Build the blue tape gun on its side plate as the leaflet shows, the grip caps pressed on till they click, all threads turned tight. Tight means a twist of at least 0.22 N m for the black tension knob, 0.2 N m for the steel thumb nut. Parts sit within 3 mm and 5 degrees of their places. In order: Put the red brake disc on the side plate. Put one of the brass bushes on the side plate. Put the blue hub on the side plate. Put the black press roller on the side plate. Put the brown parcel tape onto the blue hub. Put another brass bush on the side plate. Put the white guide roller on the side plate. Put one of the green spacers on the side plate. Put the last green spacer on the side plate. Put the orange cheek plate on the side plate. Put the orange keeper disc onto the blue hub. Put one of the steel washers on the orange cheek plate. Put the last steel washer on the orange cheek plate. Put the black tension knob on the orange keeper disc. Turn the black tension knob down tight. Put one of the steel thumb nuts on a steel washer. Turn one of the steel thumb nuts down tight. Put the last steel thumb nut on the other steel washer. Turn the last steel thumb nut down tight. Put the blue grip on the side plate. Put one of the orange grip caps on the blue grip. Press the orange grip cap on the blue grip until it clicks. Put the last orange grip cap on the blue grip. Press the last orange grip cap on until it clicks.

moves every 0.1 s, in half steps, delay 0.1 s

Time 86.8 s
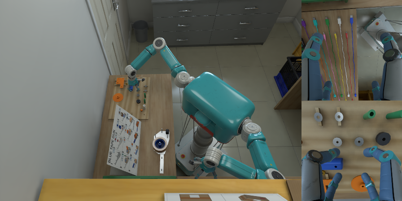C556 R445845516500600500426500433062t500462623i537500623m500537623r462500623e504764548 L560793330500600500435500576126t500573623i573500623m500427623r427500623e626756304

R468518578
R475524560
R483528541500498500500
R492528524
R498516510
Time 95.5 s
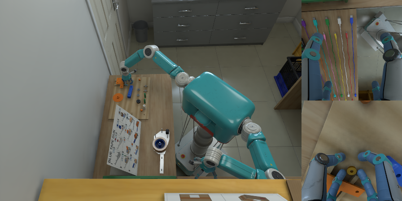C556 R429864543500600500472500404034t500476623i524500623m500524623r476500623e487767537 L560793330500600500435500576126t500573623i573500623m500427623r427500623e626756304

Rt500504499i494500498m500494498r506500498
Rt500506498i491500497m500491497r509500497
Rt500505498i492500497m500492497r508500497
Rt500504498i493500497m500492497r507500497
Rt500503499i495500498m500491497r508500497
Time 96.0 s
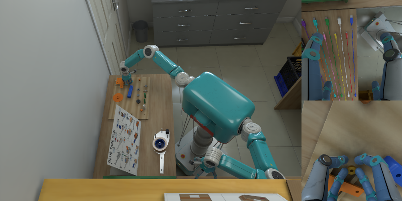C556 R429864543500600500472500404023t500483621i515500621m500519622r481500622e487767537 L560793330500600500435500576126t500573623i573500623m500427623r427500623e626756304

R500498500500498500500t500503499i495500498m500490496r510500496
Rt500503499i495500498m500489495r511500495
Rt500495503i509500504m500501501r499500501
R503500501500502500500
R507500501
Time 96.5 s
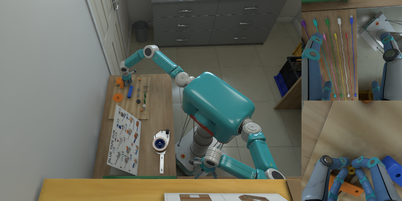C556 R429863543500600500473500404019t500486621i510500619m500519622r481500622e487767537 L560793330500600500435500576126t500573623i573500623m500427623r427500623e626756304

R513500500m500501501
R516498501r500500501
R516498501
R516498501
R516500501r501500500
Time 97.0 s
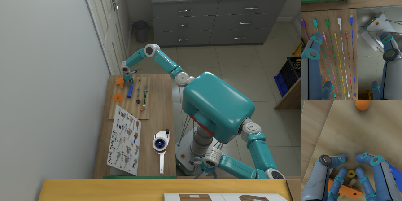C556 R432863543500600500472500404025t500481623i519500623m500520624r480500624e489766539 L560793330500600500435500576126t500573623i573500623m500427623r427500623e626756304

hold
Rr501500499
hold
Rm500500499
R503498501t500496500i504500500m500504499r496500500
R503498501500498500500t500493500i507500500m500509499r492500500
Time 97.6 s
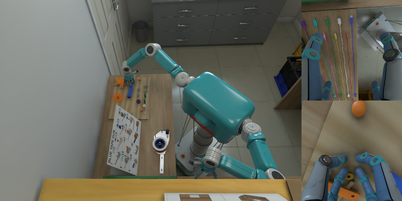C556 R434864542500600500472500404026t500481623i520500623m500520623r481500623e491766540 L560793330500600500435500576126t500573623i573500623m500427623r427500623e626756304

R500498500t500493500i507500500m500508500
R494498497m500505500
R487498493500502500500m500501501
R484498490
R485498492
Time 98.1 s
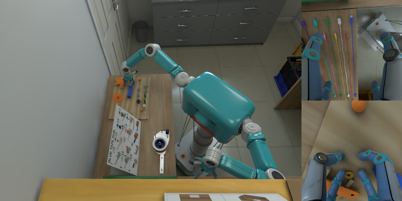C556 R432864541500600500472500404040t500473623i526500623m500527623r473500623e490766539 L560793330500600500435500576126t500573623i573500623m500427623r427500623e626756304

R491500496
R496502497r500500501
hold
Rm500501500
hold
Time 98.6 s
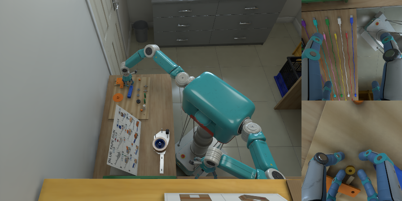C556 R430864541499600500472500404039t500473623i527500623m500525623r474500623e488767538 L560793330500600500435500576126t500573623i573500623m500427623r427500623e626756304

Rm500502500
R503498501
R503484501
R501468502
R500462500m500499500
R500466500
R500480500
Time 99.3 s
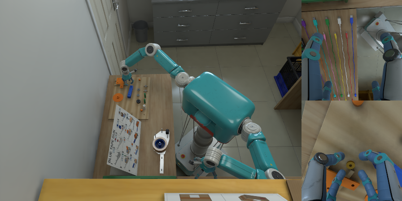C556 R430859541500600500472500404041t500473623i527500623m500527623r473500624e491765540 L560793330500600500435500576126t500573623i573500623m500427623r427500623e626756304

R501492502
hold
hold
R499506503t500501500i499500500
R497514504
R497518504
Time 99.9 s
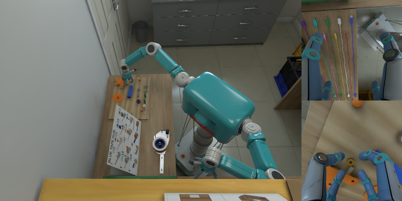C556 R430857541500600500472500404040t500473623i527500623m500526623r473500624e492765540 L560793330500600500435500576126t500573623i573500623m500427623r427500623e626756304

R498516501
hold
R501500502
hold
hold
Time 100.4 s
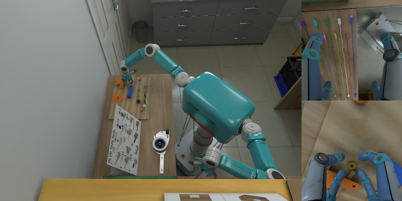C556 R429860541500600500472500404039t500474623i526500623m500526623r473500624e489766539 L560793330500600500435500576126t500573623i573500623m500427623r427500623e626756304

R500504500
R503510501
R503514501
R502512499
R500506500
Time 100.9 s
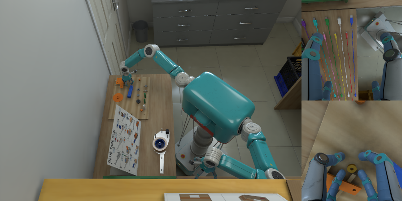C556 R430863541500600500472500404039t500474623i526500623m500526623r473500624e488767538 L560793330500600500435500576126t500573623i573500623m500427623r427500623e626756304

hold
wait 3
Rt500505500i495500500m500495500r506500500
hold
Rt500505500i495500500
Rt500501499i498500499m500499499r502500499
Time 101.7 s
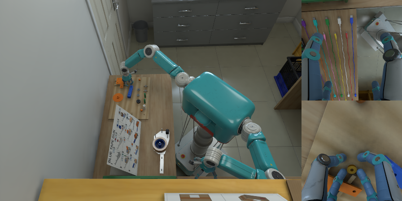C556 R429863541500600500472500404031t500478623i522500623m500523623r478500624e488767538 L560793330500600500435500576126t500573623i573500623m500427623r427500623e626756304

Rt500505498i493500498m500493498r507500497
Rt500508497i489500496m500488496r512500495
Rm500490497
Rt500503499i496500498m500494498r506500498
Rt500495502i506500503m500503502r496500502
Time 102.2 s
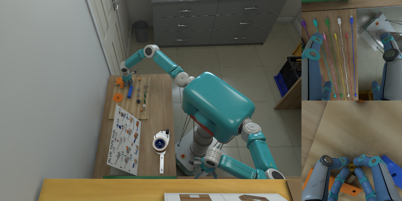C556 R429863541500600500472500404017t500486620i512500620m500517622r484500621e488767538 L560793330500600500435500576126t500573623i573500623m500427623r427500623e626756304

R501498502499498498500r495500503
Rm500503502
R500500500500500500500m500503501
R504498500m500501501r500500499
R509498500m500499500r499500500
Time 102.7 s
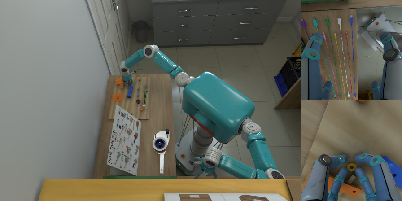C556 R430863541500600500473500404026t500481623i519500623m500520623r480500624e488767538 L560793330500600500435500576126t500573623i573500623m500427623r427500623e626756304

R513498500r500500499
R516498501
R512498501r501500500
hold
hold
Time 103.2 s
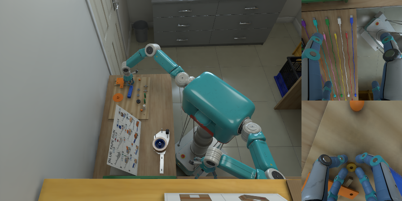C556 R432863541500600500473500404025t500481623i519500623m500519623r480500623e490766539 L560793330500600500435500576126t500573623i573500623m500427623r427500623e626756304

hold
Rm500500499
hold
R501500502
hold
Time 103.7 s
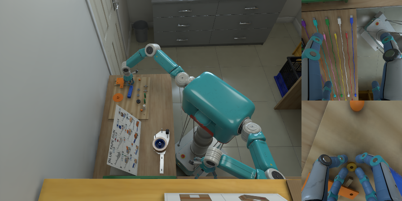C556 R432864541500600500473500404025t500481623i519500623m500519623r481500623e490766539 L560793330500600500435500576126t500573623i573500623m500427623r427500623e626756304

hold
Rt500495500i505500500m500505500r494500500
Rt500493500i507500500m500507500r491500500
R496498497i507500500r490500500
R490498494r491500500
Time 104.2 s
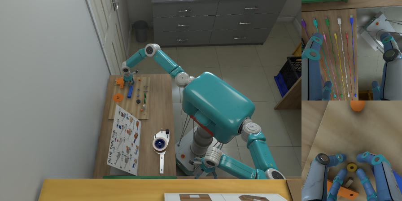C556 R432864541500600500473500404034t500476623i523500623m500523622r477500623e490766539 L560793330500600500435500576126t500573623i573500623m500427623r427500623e626756304

R487498493
R488498495r499500500
R494500497r502500500
Rr503500500
R500500500m500501501r503500501
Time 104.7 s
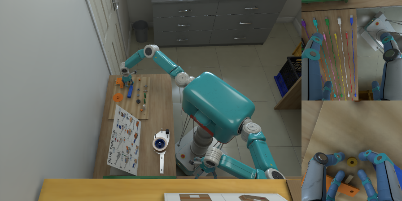C556 R430864540500600500473500404038t500474623i526500623m500526623r472500623e488767538 L560793330500600500435500576126t500573623i573500623m500427623r427500623e626756304

Rr503500501
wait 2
R502484499r502500500
R503468501
R501462502r500500499
R501466502r499500500
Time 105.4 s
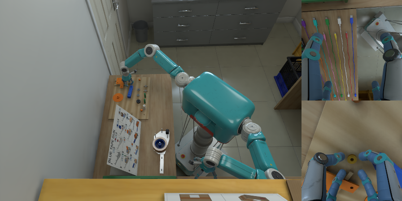C556 R429861540500600500473500404039t500474623i526500623m500526623r475500623e489766539 L560794330500600500435500576126t500573623i573500623m500427623r427500623e626756304

R498480501
R500492500
hold
hold
R505506502500506500500t500503500i496500500m500496500r503500500
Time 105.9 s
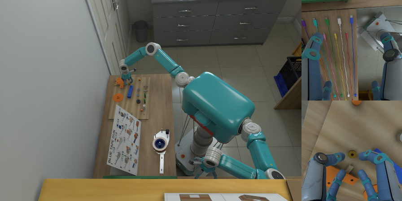C556 R429856540500600500473500404039t500474623i526500623m500526623r474500623e491765540 L560793330500600500435500576126t500573623i573500623m500427623r427500623e626756304

R508516503500512500500t500502500i496500499m500495499r505500499
R508518503500514500500t500506498i491500497m500490496r510500496
R506514503500512500500t500500501i499500500m500498499r502500499
R504506503t500503499i496500499m500495498r504500499
Rt500499501i502500502m500503502r496500502
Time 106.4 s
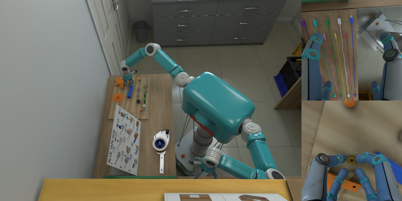C556 R431860540500600500464500407029t500477622i521500622m500520621r480500621e491765540 L560793330500600500435500576126t500573623i573500623m500427623r427500623e626756304

Rt500502499i498500499m500498500r502500500
Rt500499501i502500501m500503502r497500501
R502500499r498500501
R502506499m500503501
R501512502
R501514502
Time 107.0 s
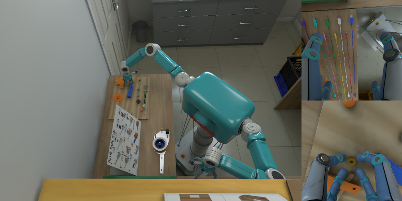C556 R431861540500600500464500407031t500477623i522500623m500522623r478500623e490766539 L560793330500600500435500576126t500573623i573500623m500427623r427500623e626756304

R501514502
hold
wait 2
Rt500505500i496500500m500495500r504500500
hold
Rt500505500i496500500r505500500
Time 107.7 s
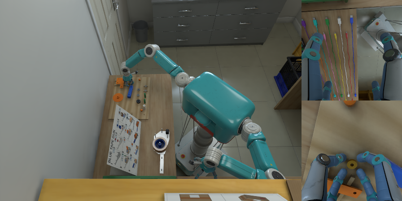C556 R431864540500600500464500407031t500478623i522500623m500522623r478500623e489766538 L560793330500600500435500576126t500573623i573500623m500427623r427500623e626756304

Rt500505500i496500500m500495500r505500500
Rt500505500i496500500m500495500r505500500
Rt500505500i495500500m500495500r505500500
Rt500505500i495500500m500495500r505500500
Rt500501500i495500500m500499500r505500500
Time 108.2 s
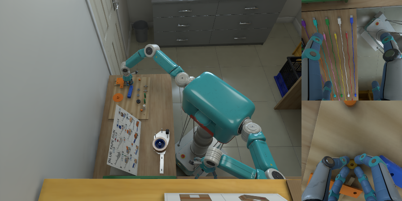C556 R431864541500600500464500407017t500485623i516500623m500515623r485500623e489766538 L560793330500600500435500576126t500573623i573500623m500427623r427500623e626756304

Rt500507496i491500495m500491495r509500495
Ri492500495m500490495
Rt500506497m500491496
Rr506500497
Rt500503499i493500497m500493497r507500497
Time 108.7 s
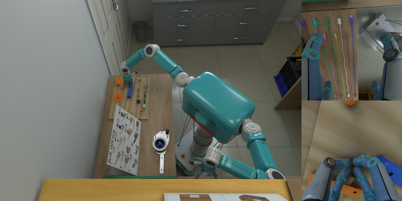C556 R431863540500600500464500407007t500491621i512500622m500511622r489500622e489766539 L560794330500600500435500576126t500573623i573500623m500427623r427500623e626756304

Rt500504498i492500496m500492496r508500496
Ri491500495m500491495r509500495
Rt500505497i489500494m500489494r511500494
R502500499t500506496i488500493m500488493r512500493
R502496499
R500490500t500508496i486500492m500486492r514500492
R500480500t500509495i485500491m500485491r516500491
R502472499500502500500t500510495i483500490m500483490r517500490
R506460490500506500500t500510494i483500489m500483489r517500489
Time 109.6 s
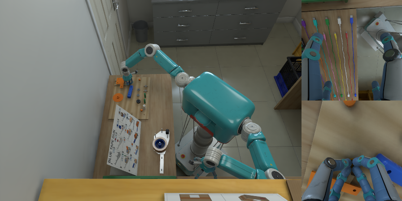C556 R431862540500600500464500407006t500491621i511500621m500511621r490500622e490766539 L560793330500600500435500576126t500573623i573500623m500427623r427500623e626756304

R515442476500508500500t500511493i482500488m500482488r518500488
R526438455500510500500t500512492i480500487m500481487r520500487
R536448431500512500500t500513492m500480487r521500486
R544466416500512500500t500514491i478500485m500479485r522500485
R547480410500512500500i477500484m500478484r523500483
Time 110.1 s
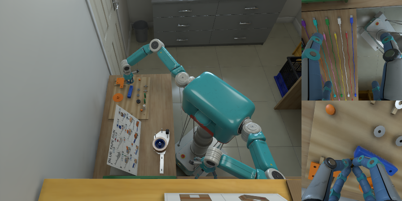C556 R436849531500600500456500410006t500491621i511500622m500511621r490500622e499762545 L560793330500600500435500576126t500573623i573500623m500427623r427500623e626756304

R551488408500512500500t500515490i476500483m500477483r524500483
R551492408497512499500t500516489i475500482m500476482r525500482
R550494406497514499500i474500481m500475481r526500480
R550494406500514500500t500517488i473500480m500474480
R550494406500512500500t500518487i472500479m500473479r527500478
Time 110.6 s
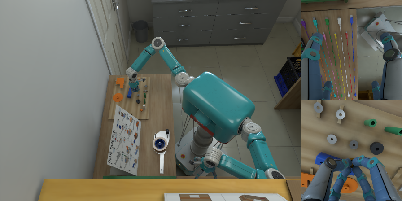C556 R449846505500600500446500416006t500491621i511500622m500511621r490500622e501760545 L560793330500600500435500576126t500573623i573500623m500427623r427500623e626756304

R551494408499512498500t500519486i472500478m500472478r528500477
R550494406499514498500i471500477m500471477r529500476
R550494406500514500500t500520485i470500476m500470476r530500475
R549492409500512500500t500521484i469500474m500469474r531500473
R551492408500512500500
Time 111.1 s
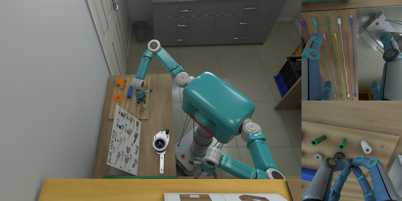C556 R463845480500600500437500422006t500491621i511500622m500510622r490500622e492762539 L560793330500600500435500576126t500573623i573500623m500427623r427500623e626756304

R548494407500514500500t500522483i468500472m500468472r532500471e440512441
R548494407499514498500t500523482i467500471m500467471r533500470e439508431
R551492408500514500500t500523481i466500469m500466469r534500469
R557494411500514500500t500524480i465500468m500466468r534500467
R560494417500512500500i465500467m500465467r535500466
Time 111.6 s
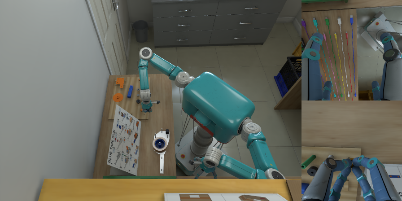C556 R477843454500600500428500430006t500491621i511500622m500510622r490500622e476765522 L560793330500600500435500576126t500573623i573500623m500427623r427500623e626756304

R566492418498512501500t500525479i464500466m500465466r536500465
R572492422500514500500t500526478i464500464m500464464r536500464e463504395
R576492426500514500500t500526477i463500463m500463463r537500462e472502386
R577494432500512500500e483504385
R572498440498512501500t500527476i462500461m500462461r538500460
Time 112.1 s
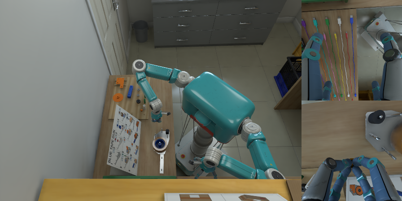C556 R495842432500600500420500439006t500491621i511500622m500510622r490500622e465767494 L560793330500600500435500576126t500573623i573500623m500427623r427500623e626756304

R563502449497510499500
R555510458499508498500
R542518469500508500500
R526524482500506500500
R511520492
